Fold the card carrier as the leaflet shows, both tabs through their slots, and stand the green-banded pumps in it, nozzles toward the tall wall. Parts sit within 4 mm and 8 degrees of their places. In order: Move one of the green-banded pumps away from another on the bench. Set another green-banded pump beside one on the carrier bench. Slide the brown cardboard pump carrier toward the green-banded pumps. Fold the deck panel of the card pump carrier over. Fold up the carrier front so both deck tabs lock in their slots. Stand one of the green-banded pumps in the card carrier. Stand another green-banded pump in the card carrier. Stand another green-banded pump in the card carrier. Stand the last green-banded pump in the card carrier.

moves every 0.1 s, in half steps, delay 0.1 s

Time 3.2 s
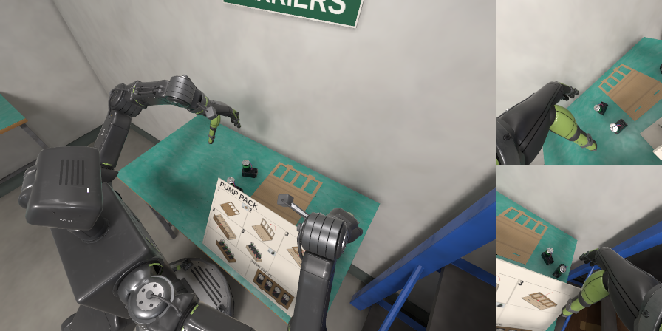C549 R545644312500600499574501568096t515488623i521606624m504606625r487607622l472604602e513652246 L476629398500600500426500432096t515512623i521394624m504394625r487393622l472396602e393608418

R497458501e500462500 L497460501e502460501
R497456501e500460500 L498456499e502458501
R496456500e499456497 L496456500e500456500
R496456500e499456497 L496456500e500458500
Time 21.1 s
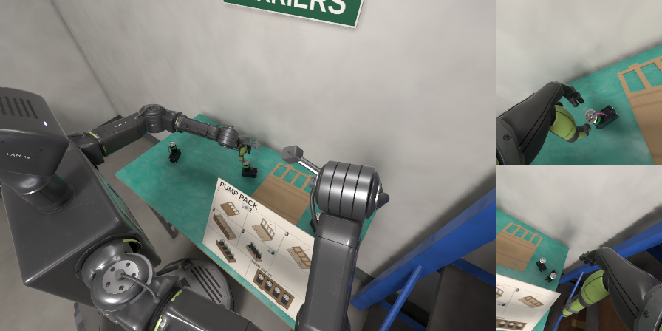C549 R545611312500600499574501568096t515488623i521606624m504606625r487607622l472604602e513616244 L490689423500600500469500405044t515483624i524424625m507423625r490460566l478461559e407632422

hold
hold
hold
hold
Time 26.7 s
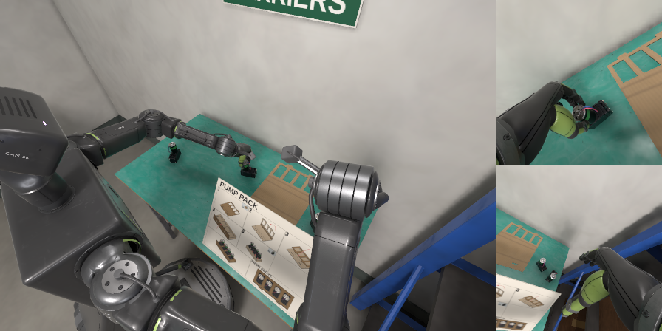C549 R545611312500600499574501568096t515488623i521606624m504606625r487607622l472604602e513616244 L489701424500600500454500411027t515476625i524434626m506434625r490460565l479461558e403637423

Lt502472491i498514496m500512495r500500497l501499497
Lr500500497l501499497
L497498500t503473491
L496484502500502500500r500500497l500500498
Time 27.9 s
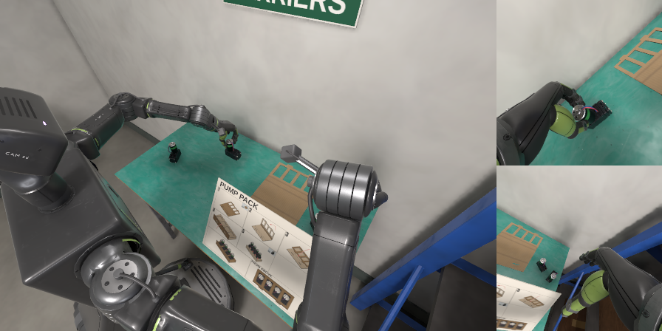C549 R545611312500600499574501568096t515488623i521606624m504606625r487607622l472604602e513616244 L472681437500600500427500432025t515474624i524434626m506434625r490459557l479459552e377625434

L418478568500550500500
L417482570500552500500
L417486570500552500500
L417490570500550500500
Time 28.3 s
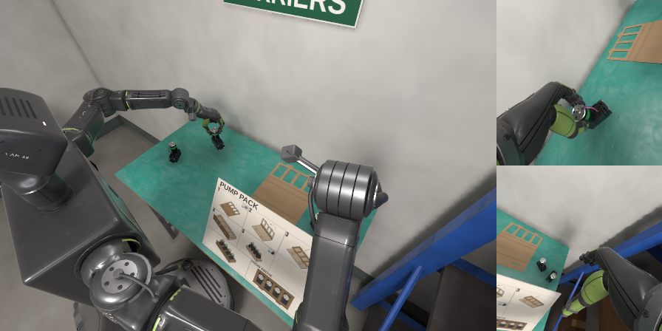C549 R545611312500600499574501568096t515488623i521606624m504606625r487607622l472604602e513617244 L453676455500600500406500467025t515474624i524434626m506434625r490458556l478458551e356621435

L418494568500546497500
L417498570501544499500
L418500568500540500500
L427502558500532500500
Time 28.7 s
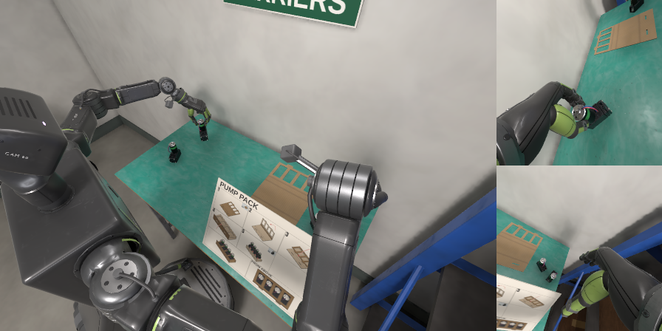C549 R545611312500600499574501568096t515488623i521606624m504606625r487607622l472604602e513617245 L435676471500600500400500500025t515474624i524434626m506434625r490458556l478458551e346622433

L444506543501522499500e509504502
L464506527500512500500e507496501
L485502511501506501500e507498501
L496498499501502501500
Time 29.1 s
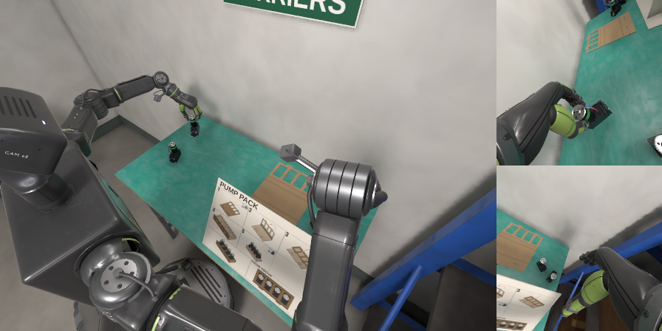C549 R545611312500600499574501568096t515488623i521606624m504606625r487607622l472604602e513616244 L424678480501600499401501513025t515474624i524434626m506434625r490458556l478458551e347623433

hold
hold
hold
L500522500
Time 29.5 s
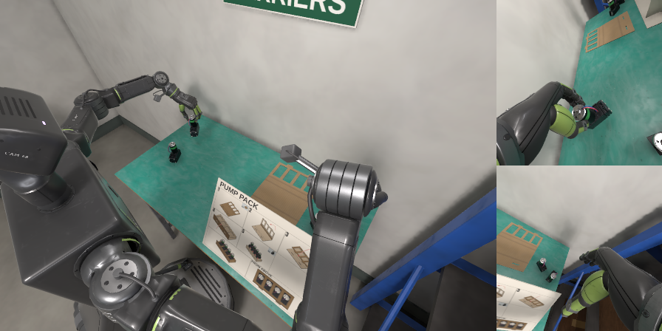C549 R545611312500600499574501568096t515488623i521606624m504606625r487607622l472604602e513617244 L424677479500600500401500514025t515474624i524434626m506434625r490458556l478458551e347623433

L500550500
L500570497
L500576497
L500564497
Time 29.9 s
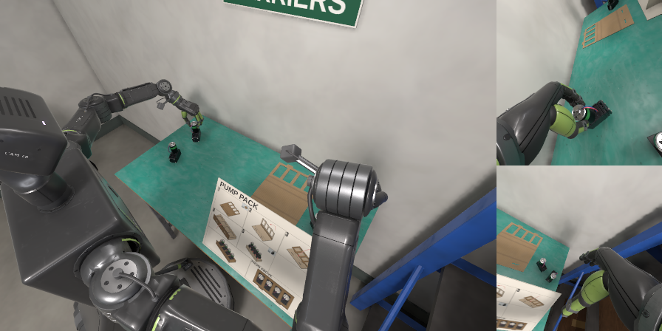C549 R545611312500600499574501568096t515488623i521606624m504606625r487607622l472604602e513617244 L424690480500600500401500514025t515474624i524434626m506434625r490458556l478458551e349627433

L499548499
L499532499
L499524499t501480494i498511497m500509497r500499500
L500512497t500493499i499504499m500503499
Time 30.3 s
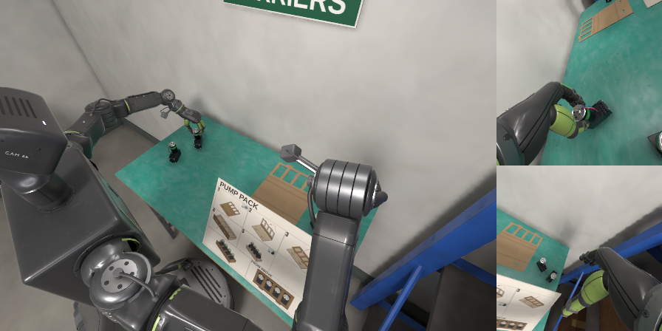C549 R545611312500600499574501568096t515488623i521606624m504606625r487607622l472604602e513617244 L424700480500600500401500514025t515474624i524434626m506434625r490458556l478458551e351632432

Lt500501500i500499500m500499500r500501500
Lt500503500i500497500m500497500r500501500
Lt501504500i500495500m500495500
Lt501509500i500489500m500490500r500501504l500501503
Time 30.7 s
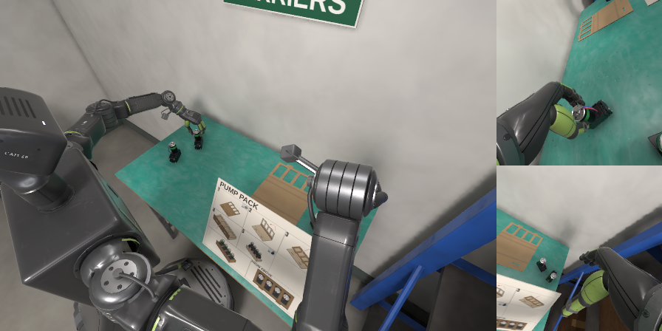C549 R545611312500600499574501568096t515488623i521606624m504606625r487607622l472604602e513616244 L424701479500600500401500514031t515477625i524432626m506432625r490458556l478458551e352633432

Lt500506500i500492500m500492500
Lt500503500m500495500r500501507l501502506
Lm500499500l500501503
Li500501500r500500504
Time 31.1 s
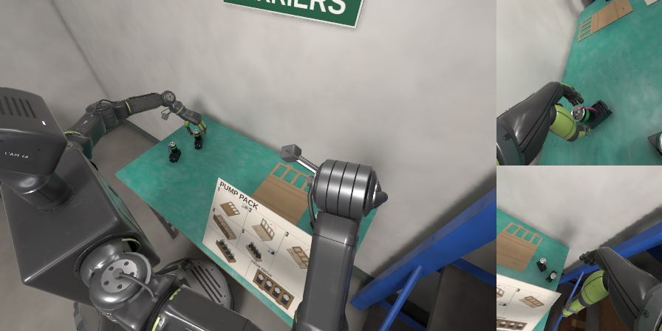C549 R545611312500600499574501568096t515488623i521606624m504606625r487607622l472604602e513617244 L424701479500600500401500514045t515483625i524423626m506423626r490460562l478460555e352633432

Lr500500502l500500502
Lr500500502
Lr500500502
Ll501500502
L499494499
L499480499
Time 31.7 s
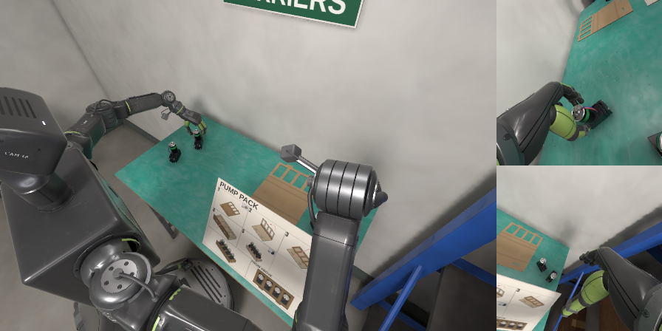C549 R545611312500600499574501568096t515488623i521606624m504606625r487607622l472604602e513617244 L424701479500600500401500514044t515483625i524424626m506423626r490460566l478461558e352633432

L499462499e494478503
L499446499
L499438499
L499446499
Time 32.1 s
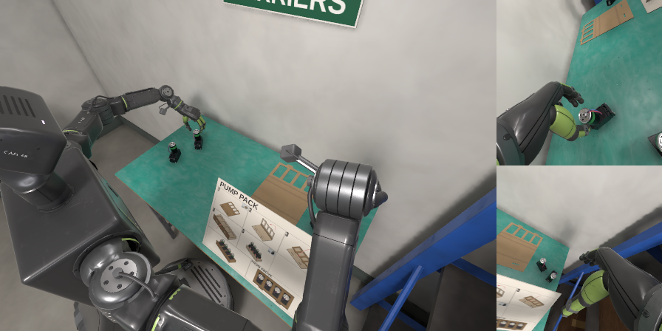C549 R545611312500600499574501568096t515488623i521606624m504606625r487607622l472604602e513616244 L424693480500600500401500514044t515483625i524424626m506423626r490460566l479461559e350629433

L500458497
L499478499
L499492499
hold
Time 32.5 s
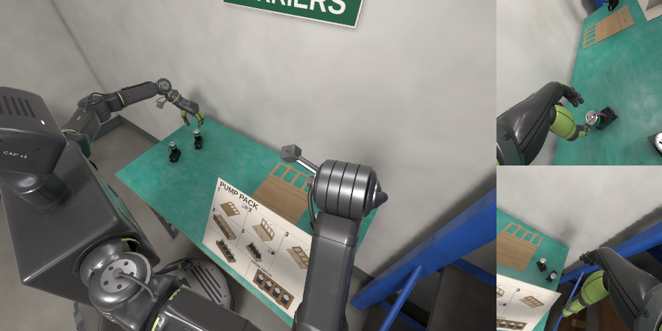C549 R545611312500600499574501568096t515488623i521606624m504606625r487607622l472604602e513616244 L424686480500600500401500514044t515483625i524424626m506423626r490460566l479461559e348626433

hold
hold
hold
L498496496
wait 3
B500500499
B501500497
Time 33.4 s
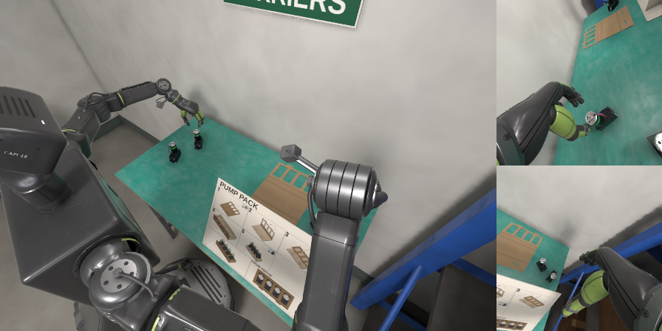C549 R545611312500600499574501568096t515488623i521606624m504606625r487607622l472604602e513616244 L424686479500600500401500514044t515483625i524424626m506423626r490460566l479461559e348626433

B501501496
hold
B501500499
B502500498
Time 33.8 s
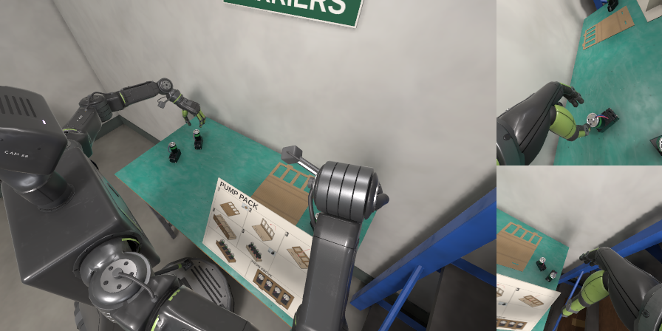C549 R545611311500600499574501567096t515488623i521606624m504606625r487607622l472604602e512616244 L426686479500600500401500515044t515483625i524424626m506423626r490460566l479461559e349626434

B502501495
B502501493
B502501492
B503502491
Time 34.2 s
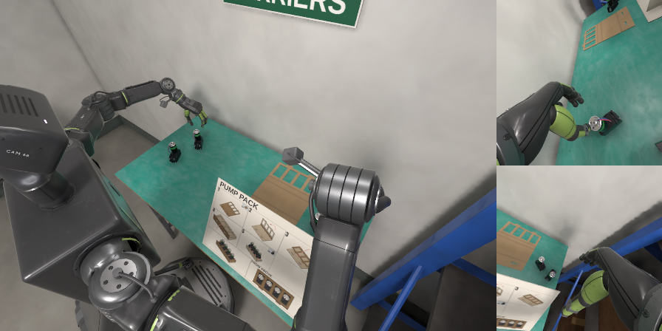C549 R545611310500600499575501566096t515488623i521606624m504606625r487607622l472604602e512616243 L429686480500600500401500516044t515483625i524424626m506423626r490460566l479461559e351626435

B504502489
B505502488
B505502487
B505503486
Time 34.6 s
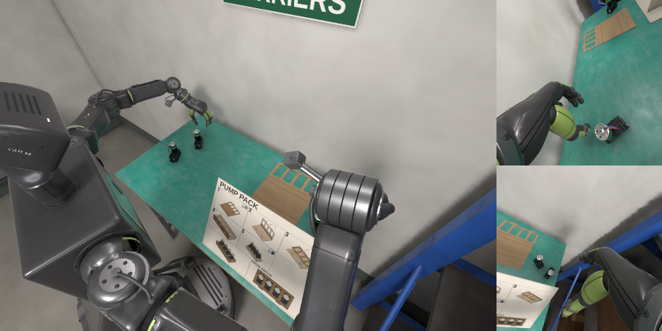C549 R546611307500600499577501563096t515488623i521606624m504606625r487607622l472604602e510616241 L435686480500600500402500519044t515483625i524424626m506423626r490460566l479461559e356626438

B505503484
B506502484
B506502483
B506503483
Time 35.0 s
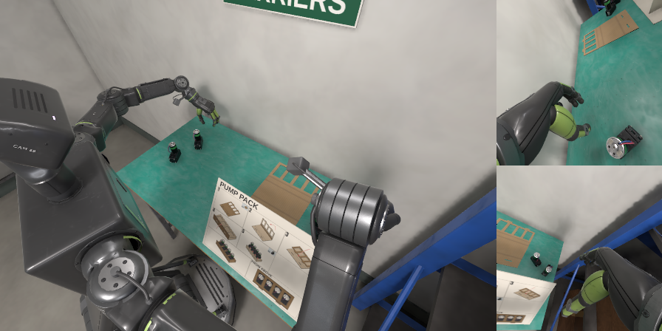C549 R546611302500600499580500560096t515488623i521606624m504606625r487607622l472604602e508616238 L444686481500600500403500524044t515483625i524424626m506423626r490460566l479461559e363626442

B506503483
B506503483
L498498499 B506503482
B506503482
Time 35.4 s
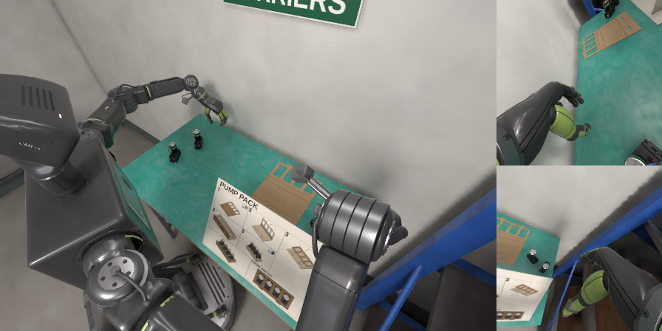C549 R547611297500600499583501555096t515488623i521606624m504606625r487607622l472604602e505616235 L455686481500600500404500529044t515483625i524424626m506423626r490460566l479461559e371626446

B506503483
B506503484
B506502485
B506502485
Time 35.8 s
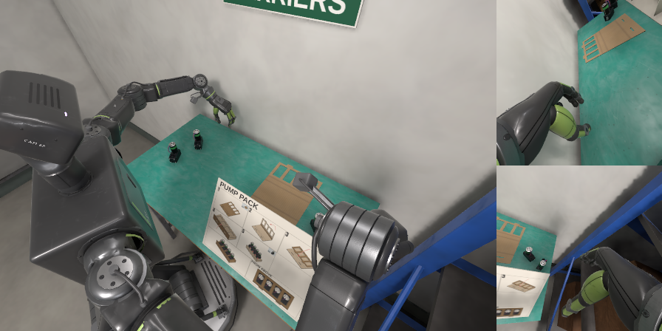C549 R547611292500600499586501551096t515488623i521606624m504606625r487607622l472604602e502616232 L464686480500600500406500534044t515483625i524424626m506423626r490460566l479461559e379626450

B505502486
B504502487
B504502489
B504502490
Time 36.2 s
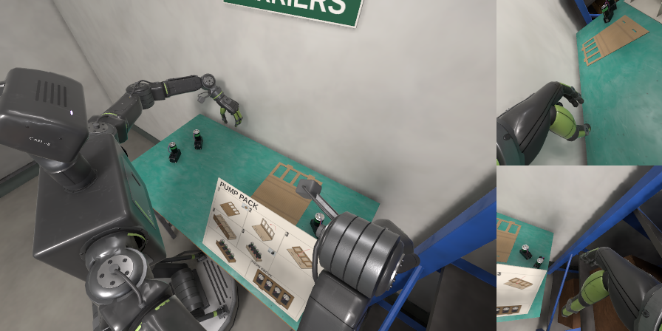C549 R548611287500600499588501547096t515488623i521606624m504606625r487607622l472604602e500616230 L473686479500600500407500538044t515483625i524424626m506423626r490460566l479461559e386626453

B503502492
B502501493
B502501495
B501501496
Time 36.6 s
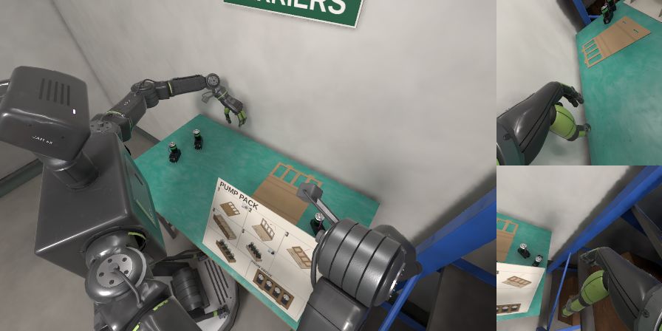C549 R547611285500600499589501545096t515488623i521606624m504606625r487607622l472604602e498616228 L477686479500600500408500540044t515483625i524424626m506423626r490460566l479461559e390626454

hold
hold
B501500499
B502500497
